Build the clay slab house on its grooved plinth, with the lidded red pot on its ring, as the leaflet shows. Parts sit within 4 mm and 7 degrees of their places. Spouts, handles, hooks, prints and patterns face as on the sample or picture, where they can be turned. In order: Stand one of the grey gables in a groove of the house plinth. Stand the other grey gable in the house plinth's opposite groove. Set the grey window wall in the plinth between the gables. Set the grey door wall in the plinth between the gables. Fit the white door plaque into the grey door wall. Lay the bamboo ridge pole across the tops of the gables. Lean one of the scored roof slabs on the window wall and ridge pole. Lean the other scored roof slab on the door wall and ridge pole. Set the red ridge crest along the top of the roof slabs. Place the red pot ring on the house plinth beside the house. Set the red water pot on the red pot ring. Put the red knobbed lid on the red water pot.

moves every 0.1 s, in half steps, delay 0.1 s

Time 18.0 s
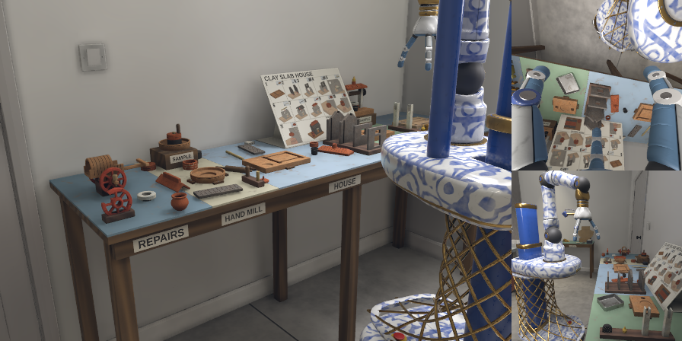C517 R635531638500600499405500469142t500418647i571541647m429541647e634449560

hold
R496500502t500506500i495497500m505497500
R490500508t500512500i490494500m510494500
R490500508t500511500i490494500m510494500
R495500504t500509499i491495499m509495499
Rt500506500i491495500m509495500
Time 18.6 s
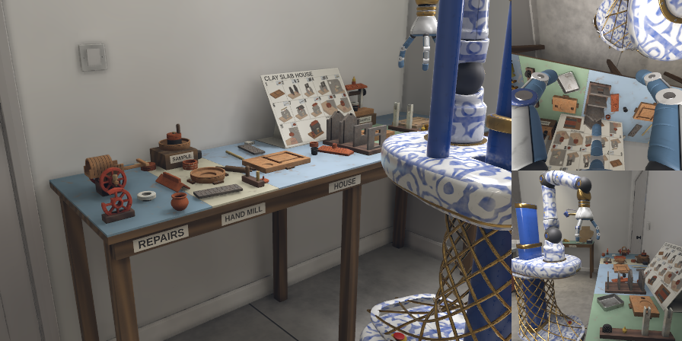C517 R633531640500600499405500469123t500430647i560535647m440535647e634449561

Rt500505500i490495500m510495500
Rt500506500i490494500m510494500
Rt500507500i490494500m510494500
R498500503500502500500t500508500i490494500m510494500
R494500513500508500500t500508500i490494500m510494500
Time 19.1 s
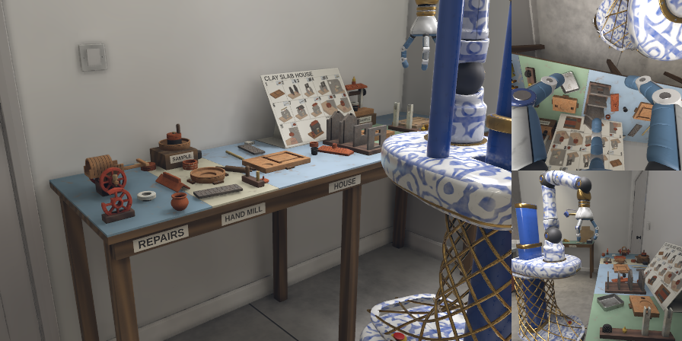C517 R633531640500600499405500469094t500440647i546526647m454526647e634449561

R484504526500518500500t500508500i490494500m510494500
R473508542500530500500t500508500i490494500m510494500
R459512554501542498500t500508500i489494500m511494500
R447518565501552498500t500511500i489494500m511494500
R436524573503560500500t500512500i495497500m505497500
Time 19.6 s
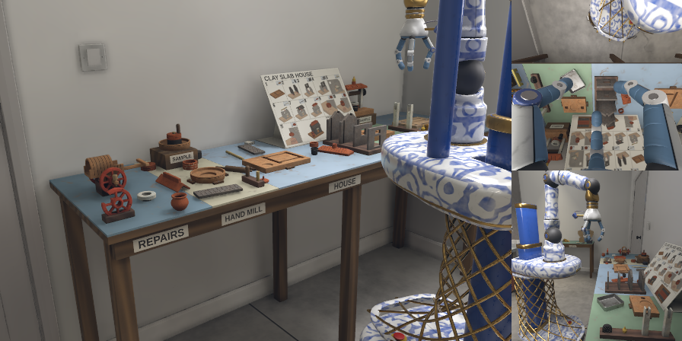C517 R626533649501600499400501494062t500453647i530518647m470518647e633449570

R425530575502564501500t500512500i496498500m504498500
R417536573503566502500t500512500
R410542569503566502500t500504499i492495498m508495498e462526578
R409546560503564502500t500500499i499499500m501499500e456528572
R411546550503558502500t500502500
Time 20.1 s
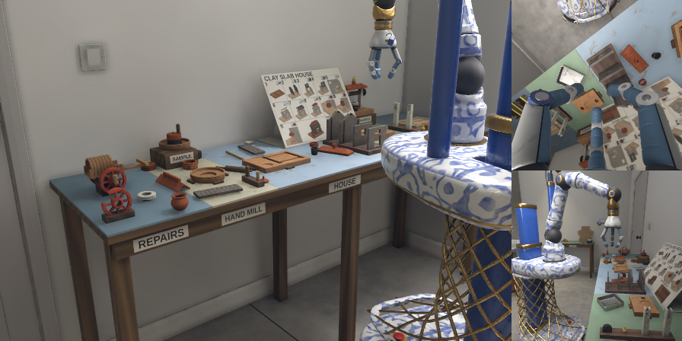C517 R605543668501600499414502551039t500468646i522513646m478513646e626453592

R424542539502550504500
R437536527500542503500
R453526518500532503500
R470516511502518501500t500501500
R488506504502506501500
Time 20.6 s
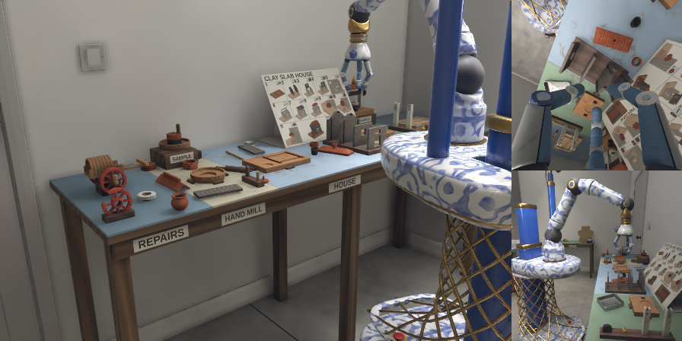C517 R588552676500600499439501579040t500471647i524514647m476514647e616460605

hold
hold
hold
R500504500
R500516500e506516502
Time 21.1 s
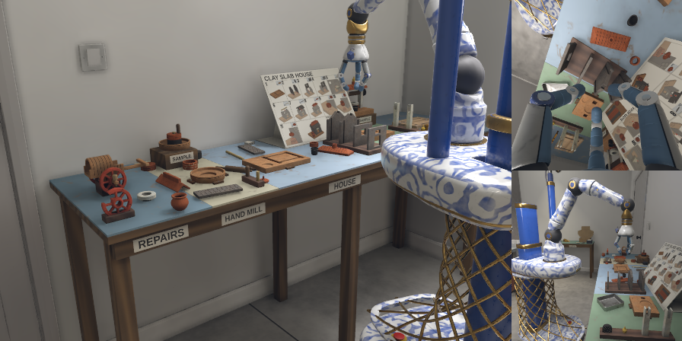C517 R587553676500600500440500580040t500472647i524514647m476514647e616461605

R500534500e506534502
R503546500e504544501
R500546500e500544500
R500542500e500542500
R500530500e501536498
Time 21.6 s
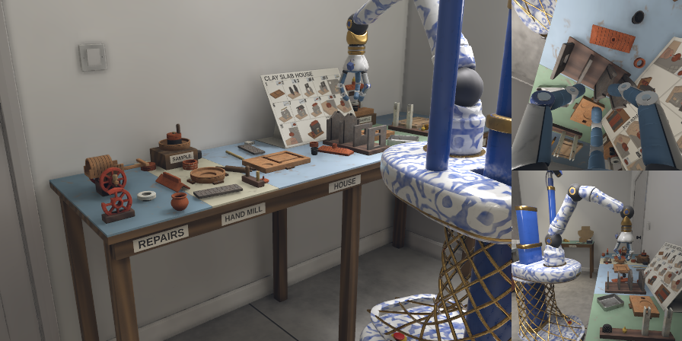C517 R587563676500600500440500580040t500472647i524514647m476514647e616469606

Re502518497
hold
hold
hold
hold
R492516521
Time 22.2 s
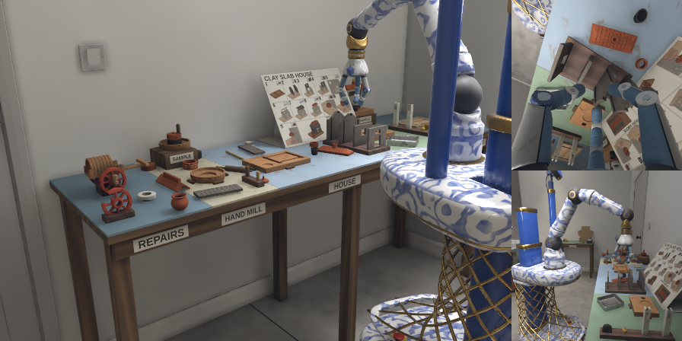C517 R587565676500600500440500580040t500472647i524514647m476514647e617474606

R483530545
R478540555500502500500
R480536552
R484528540
R492520526
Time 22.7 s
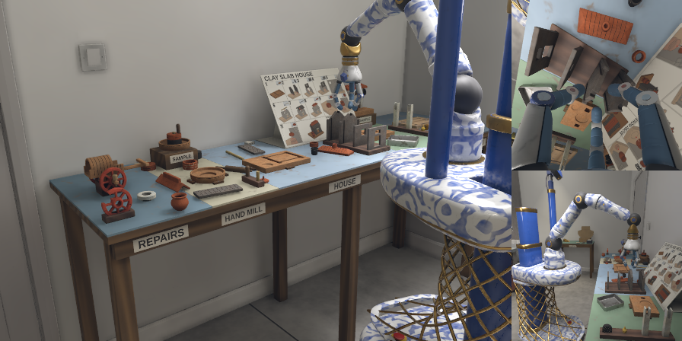C517 R583572686500600499441501580040t500472647i524514647m476514647e612481616

R495510514
R497506508
R497502505500500500500
R499500502
hold
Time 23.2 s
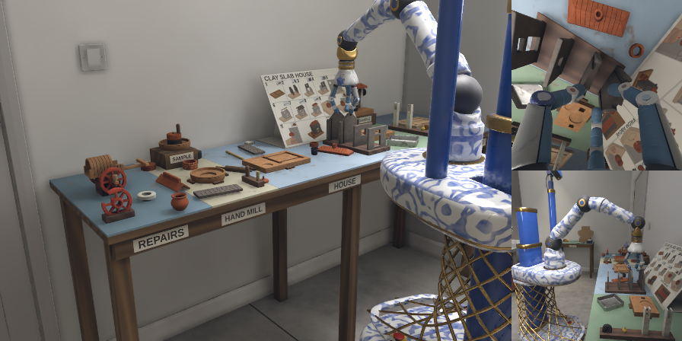C517 R581575690500600500441500580040t500472647i524514647m476514647e611485620

hold
R506482495
R511466491
R515466489498500499500
R515480489
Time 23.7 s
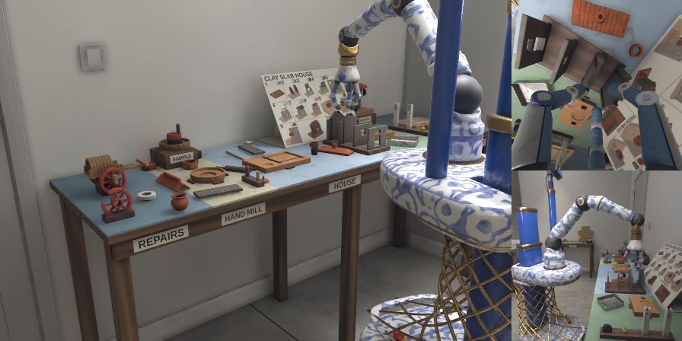C517 R583571689500600500441500581040t500472647i524514647m476514647e612483618

R511490491
R507494493
hold
hold
hold
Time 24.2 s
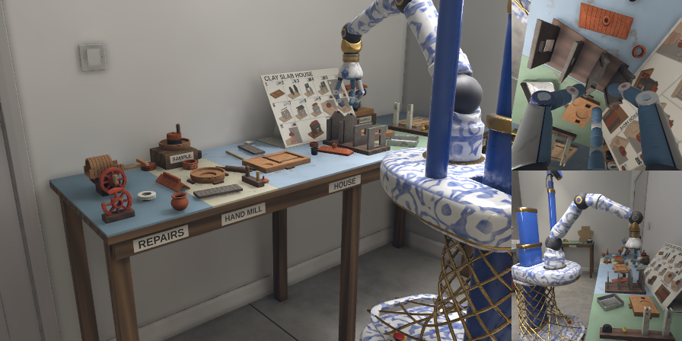C517 R585569687501600499441501580040t500472647i524514647m476514647e613481616

hold
hold
R497522500
R496546502
R496558502
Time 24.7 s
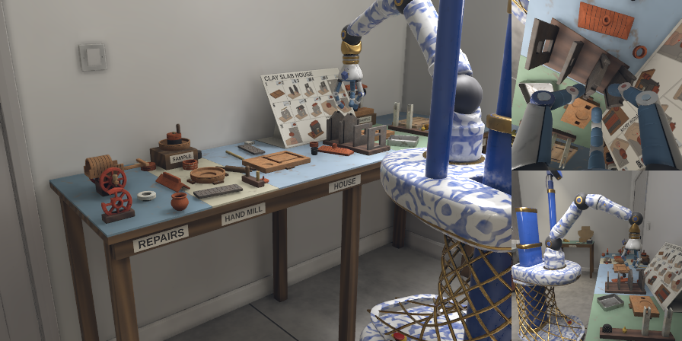C517 R585572687501600499441501581040t500472647i524514647m476514647e613482616

R498556499
R501542498
R500530500
R500518500
R500510500
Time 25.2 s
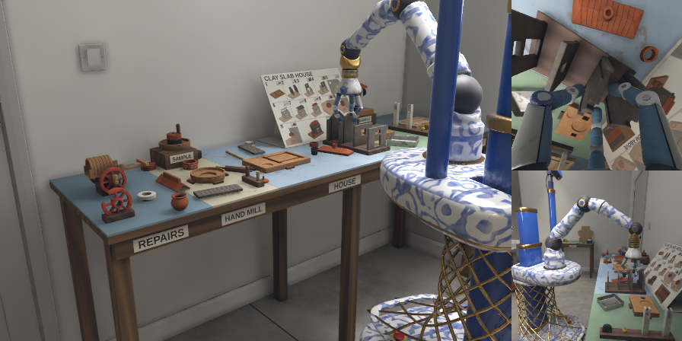C517 R584583687501600499441502580040t500472647i524514647m476514647e612485620

R500504500
hold
R500500500
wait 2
R503498500
R507498497
hold
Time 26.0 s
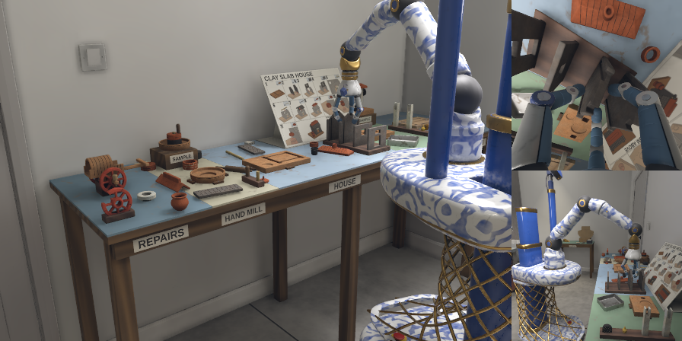C517 R585584687501600499441501580040t500472647i524514647m476514647e611485620

hold
hold
Rt500509502i492495500m508495500
hold
Rt500511501i492496500m508496500
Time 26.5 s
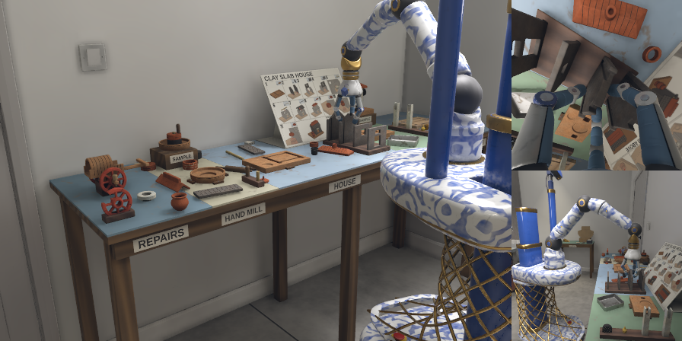C517 R585584687501600499441501580032t500476648i521512647m479512647e612485620

Rt500510498
hold
Rt500506498i499499499m501499499
Rt500508497i498497498m502497498
Rt500511496i497496498m503496498
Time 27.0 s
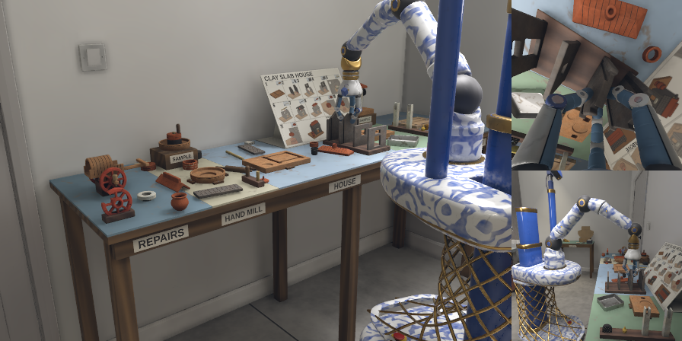C517 R585584687501600499441501580018t500486647i516510647m484510647e612485620

Rt500512496i497494498m503495498
Rt500513495i496493498m504493498
Rt500513494i496491498m504491498
Rt500513493i495489497m505489497
R500496500
R500478500
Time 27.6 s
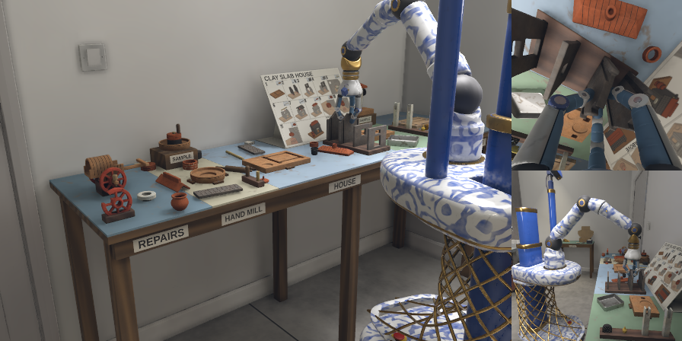C517 R585584687501600499441501580016t500488648i515510647m485510647e612485620

R498456499
R495432494500498500500
R485424487498492499500
R465442473498480499500
R447474460497468500500
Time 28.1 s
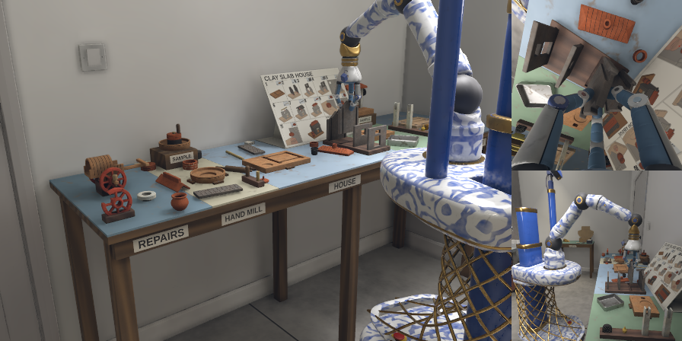C517 R583570685501600499437502578016t500487648i515510647m485510647e613481616

R437492453497462500500
R436496452497462500500
R437498453498464499500
R437498453498464499500
R436498452497462500500
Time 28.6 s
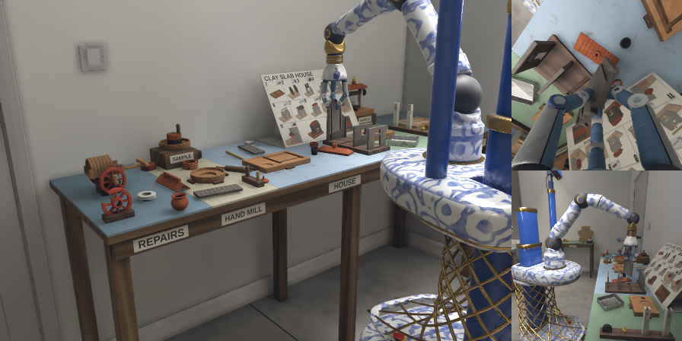C517 R567569673502600497415503553016t500487648i515510647m485510647e609479611

R439496452496462502500
R439498452499464502500
R436496452499464502500
R436496452497462500500
R437498453497462500500
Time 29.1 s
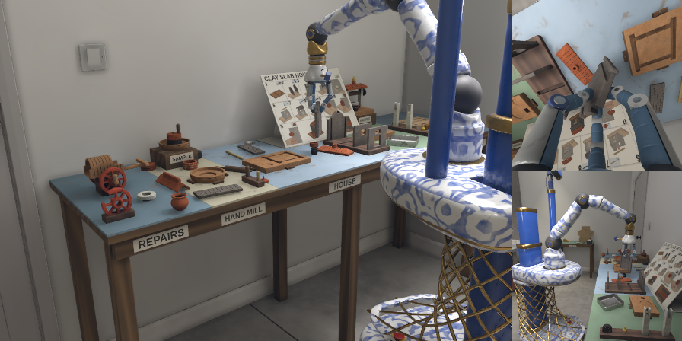C517 R550568660503600496402503521016t500487648i515510647m485510647e604479608

R437498453496464502500
R436496452496464502500
R437498453499462502500
R437498451499462502500
R439496452496464502500
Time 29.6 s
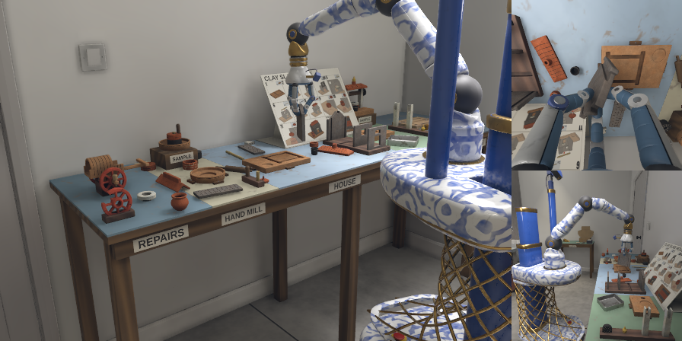C517 R534568647503600495401503487016t500487648i515510648m485510647e597482607

R437496453496464502500
R437498453498462503500
R437498451498462503500
R437500453499464502500
R442506457497466500500
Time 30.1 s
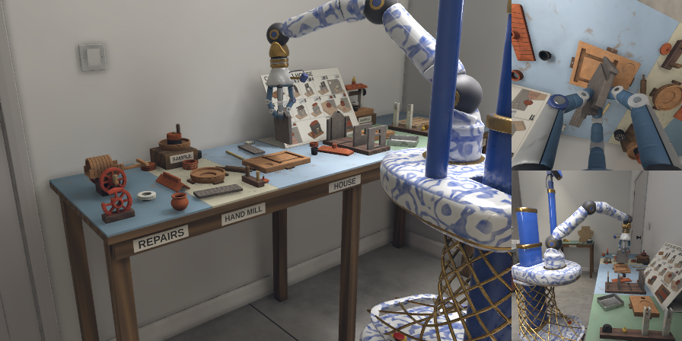C517 R517568634504600494411501454016t500487648i515510648m485510647e588487606

R459526468497476500500
R480542483499488502500
R493538495
R498526499
R500516500
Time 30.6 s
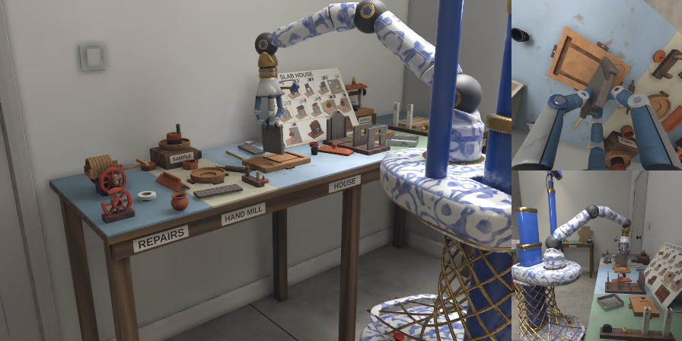C517 R510576629505600493419500441016t500487648i515510648m485510647e581493606

R500508500
hold
hold
hold
hold
R496504499500498500500
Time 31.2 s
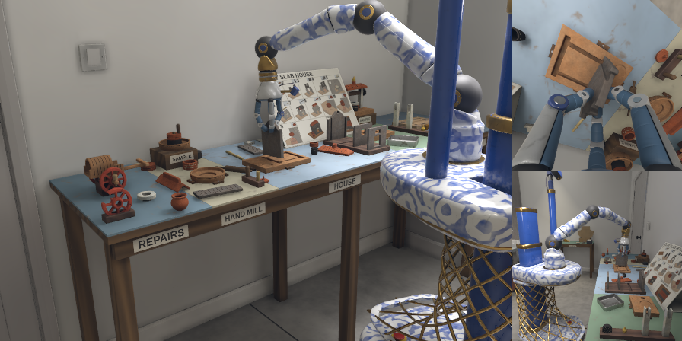C517 R510578629505600493419500442016t500487648i515510648m485510647e581494607

R490510500497496500500
R492510501
R499508502500500500500
R499506502
R498508503
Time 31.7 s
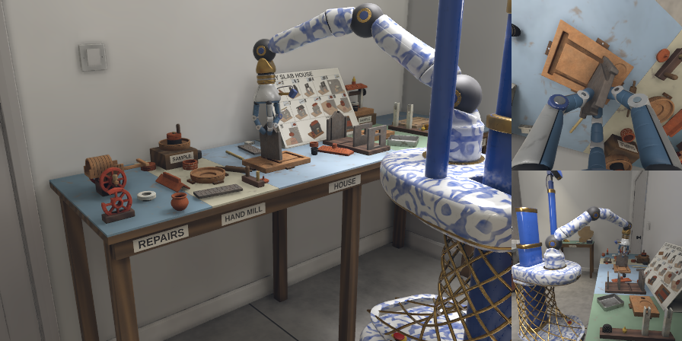C517 R508580629505600492420499440016t500487648i515510648m485510647e580496607

R499508502502500501500
R502508497503500502500
R506508492507500505500
R507508490510500507500
R506504492
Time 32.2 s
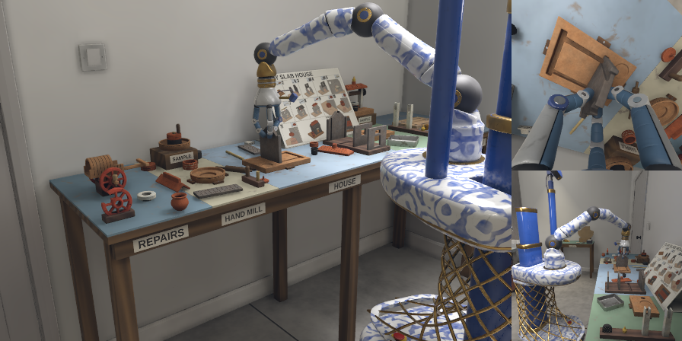C517 R508583629503600495420499440016t500487648i515510648m485510647e580495607

hold
hold
hold
R503500500t500501499i500499499m500499499
Ri500499500m500499500
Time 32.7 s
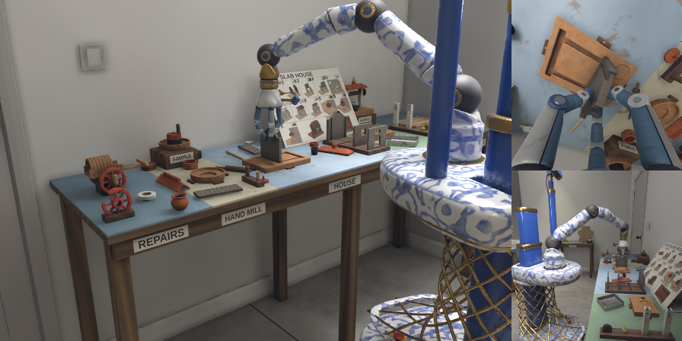C517 R509584628501600498420499440016t500487648i515510648m485509647e581493606

Rt500500499i501500500m499500500
Rt500500499i501500500m499500500
Rt500499500i502501500m498501500
Rt500498500i503501500m497501500
Rt500494500i505502500m494502500
Rt500489499i508504499m492504499
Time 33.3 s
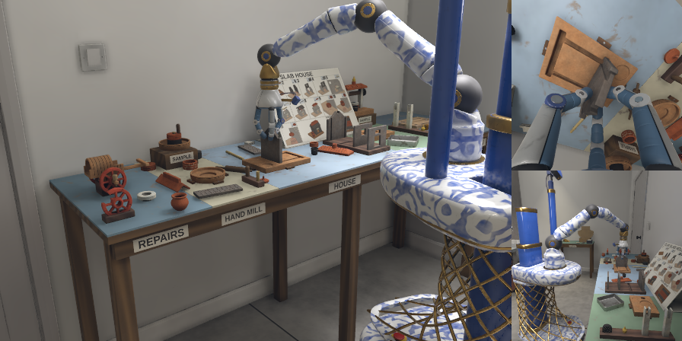C517 R509584628501600498420499440022t500484648i517511648m483511647e581493606

Rt500491499i506503499
Rt500496499i503501499m498501499
Ri499499500m501499500
hold
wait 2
R500474500t500497500i502501500m498501500
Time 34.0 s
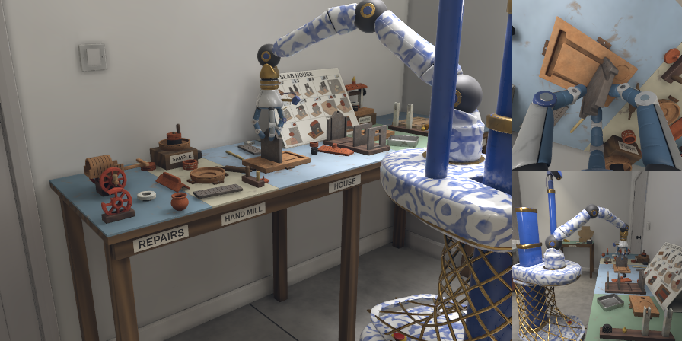C517 R509584628501600498420499440035t500474647i522513647m478513647e581493606

R503448502
R514434515500508500500t500498500
R526438528500518500500
R542460544500528500500
R552486554501534498500
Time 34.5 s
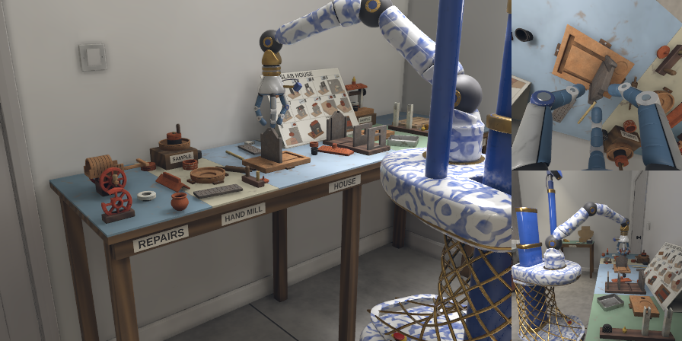C517 R512572631500600498416499445040t500472647i524514647m476514647e585488604

R555498561501538498500
R555500561501538498500
R556500559501538498500
R558500560500538497500
R558498560500536500500
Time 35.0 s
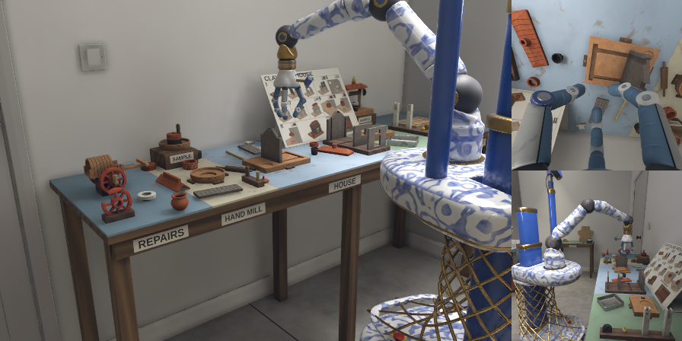C517 R526570646501600499403500476040t500472647i524514647m476514647e593485607

R557498562500538500500
R556498559501538498500
R553500560501536498500
R556500559501536498500
R558500560501538498500
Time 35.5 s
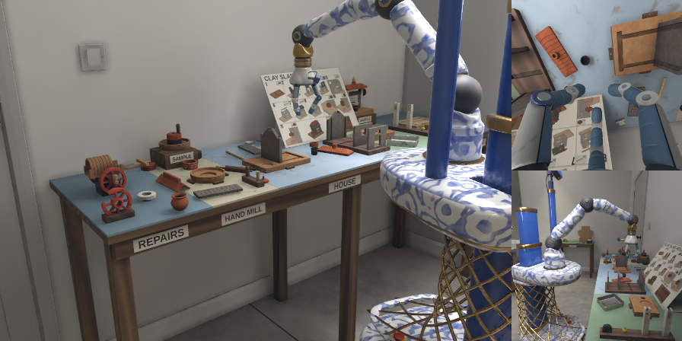C517 R540570662501600499400501510040t500472647i524514647m476514647e598484611

R556500559501538498500
R557500562501538498500
R557500562500538500500
R556500559500536500500
R558498560501538498500
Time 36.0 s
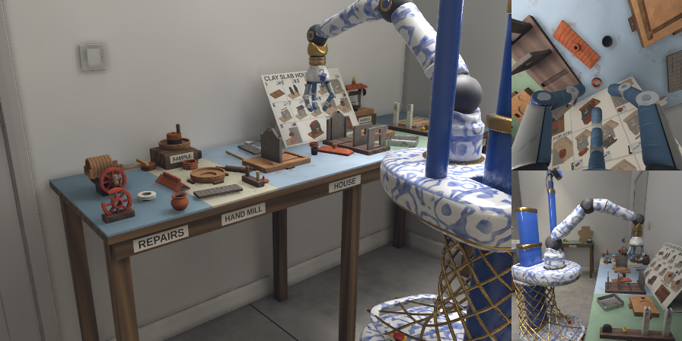C517 R555570678501600499410502543040t500472647i524514647m476514647e602487617

R555500558503536500500
R556500559503536500500
R555498558501536498500
R546500549500532500500
R535500537500524500500
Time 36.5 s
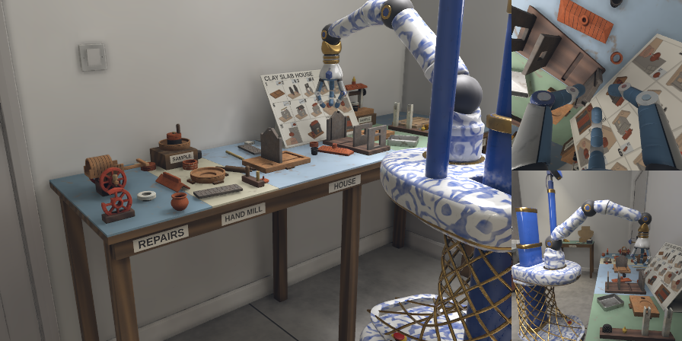C517 R569570694502600499429502571040t500472647i524514647m476514647e606492624

R524498525503516500500
R514500515503510500500
R509500509500506500500
R505500506
R502500504500502500500
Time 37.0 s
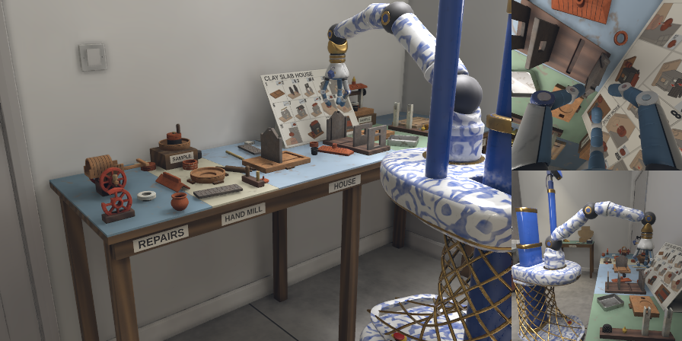C517 R575570701501600499440501580040t500472647i524514647m476514647e607495628

hold
hold
R501522496
R500546493499500502500
R501556496
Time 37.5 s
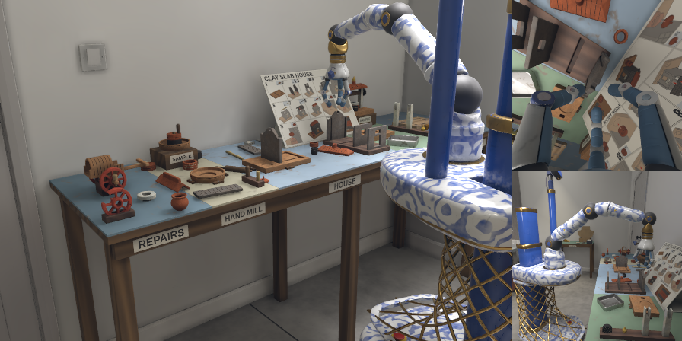C517 R575572701501600499441501581040t500472647i524514647m476514647e607495628

R501554498
R500542500
R500530500
R500518500
R501510498
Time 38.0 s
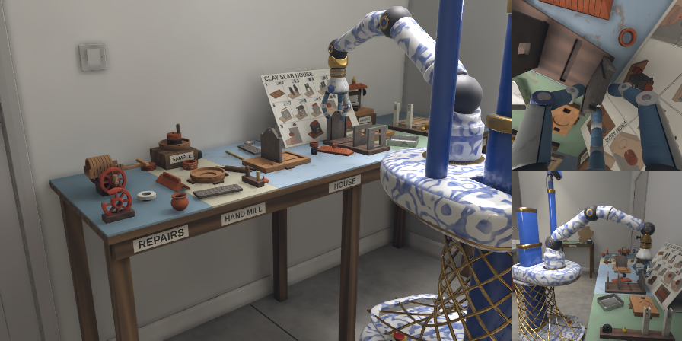C517 R575584700501600499441501581040t500472647i524514647m476514647e607498630

R500504500
hold
R500500500
hold
Rt500510500i492495500m508496500
Rt500508502
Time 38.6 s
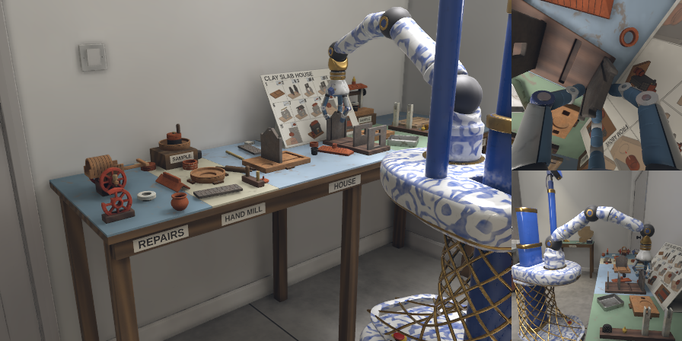C517 R575585700501600499441501581040t500472647i524514647m476514647e606498630

Rt500509502i492495500m508495500
Rt500512500
hold
Rt500509498
Rt500511495i498498499m502497499
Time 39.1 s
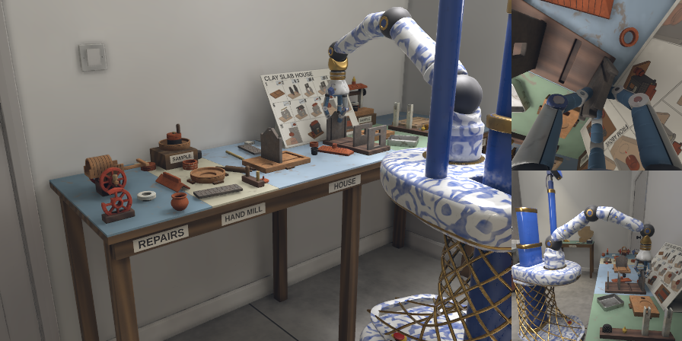C517 R575585700501600499441501581018t500486649i516510647m484510647e606498630

Rt500514493i498496498m503495499
Rt500515491i497494497m503493498
Rt500516490i497491496m504491497
Rt500517490i496489496m504488496
Rt500517489i496486495m504486494
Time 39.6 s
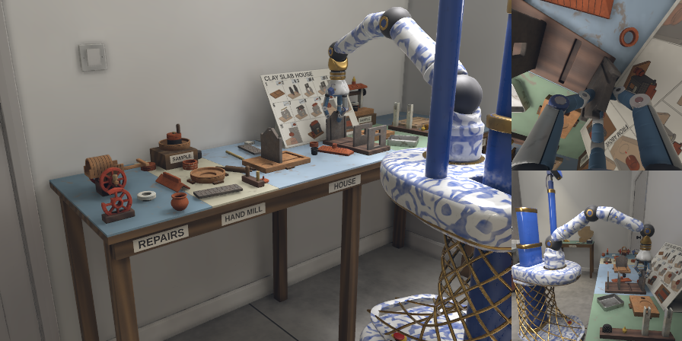C517 R575585700501600499441501581016t500489647i515512647m485511647e606498630

hold
hold
hold
hold
R500496500
hold
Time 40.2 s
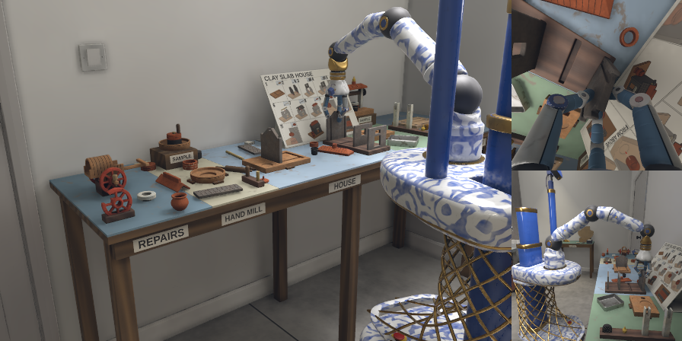C517 R575586700501600499441501581016t500488646i515510646m485510646e606498630

hold
hold
R501474498
R500450497
R494428491500506500500
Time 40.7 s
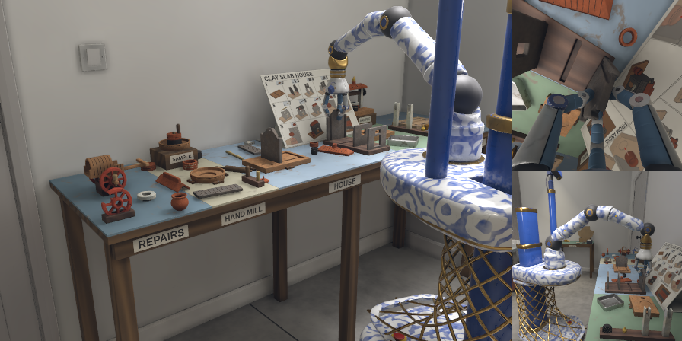C517 R575582700501600499441501581016t500488646i515510646m485510646e607498629

R485422482500514500500
R474446467500524500500
R463476455500534500500
R458496448500538500500
R456498447502540501500
